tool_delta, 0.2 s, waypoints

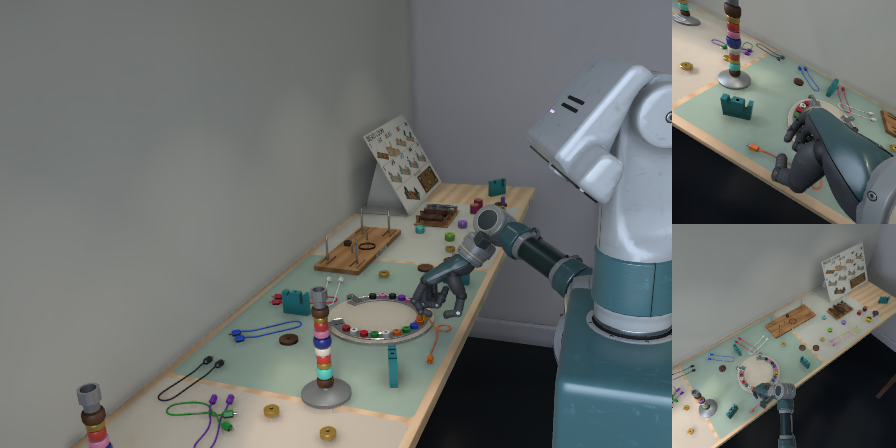R 168 629 1236, -10 95 -29, -96 -2 27, 10, tips 17 29 106, 17 65 108, 6 43 74, -10 40 66, -21 39 60. Base. Camera 699, -2 32 95, 100 6 0

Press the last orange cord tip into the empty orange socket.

R499499510503500494501t500499500i500499500m500500500r500500500l500501500 B500500500
